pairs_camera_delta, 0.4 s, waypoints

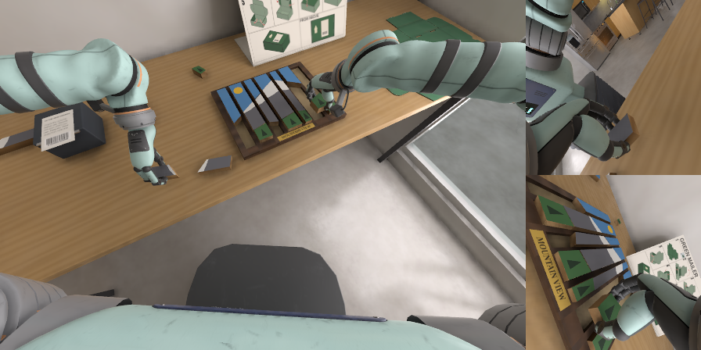R 163 -210 504, 23 24 94, -64 -69 33, 38, tips 13 14 104, 20 65 105, 6 66 105. L -240 -9 413, 1 41 91, -16 -90 40, 25, tips 14 -21 105, 21 -58 106, 5 -59 105. Base. Camera 1238, -1 -41 -91

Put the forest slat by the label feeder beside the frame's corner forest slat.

R: position x=+1 y=+1 z=+5 rotation rx=+0.1 ry=+0.7 rz=+1.5 grip=-14 thumb thumb_x=+1 thumb_y=+16 thumb_z=-3 index index_x=-1 index_y=-8 index_z=-1 middle middle_x=+0 middle_y=-9 middle_z=-2 | L: position x=+0 y=+0 z=+0 grip=-15 thumb thumb_x=+1 thumb_y=-17 thumb_z=-5 index index_x=-1 index_y=+10 index_z=-2 middle middle_x=+0 middle_y=+7 middle_z=-3 | base forward=+0 left=+0 turn_left=+0.0
